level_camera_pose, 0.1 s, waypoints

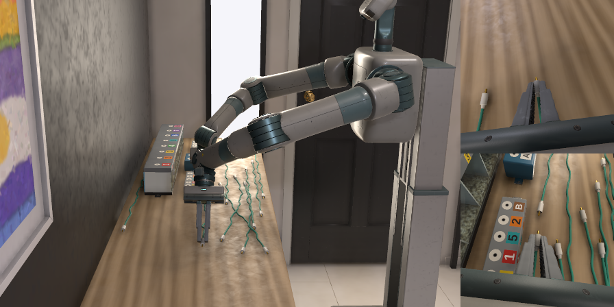R -89 780 2259, 0 80 60, 100 0 -1, 10. L -82 780 1661, -1 80 -60, -100 0 1, 10. Base. Camera 827, 0 29 96, 100 -1 0
R478695815500580560600500499010 L480695665499580440400500501010 B500500500

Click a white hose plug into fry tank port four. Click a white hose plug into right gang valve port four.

R487682813500593537600501499000 L490684666500591459400500501000 B500501500
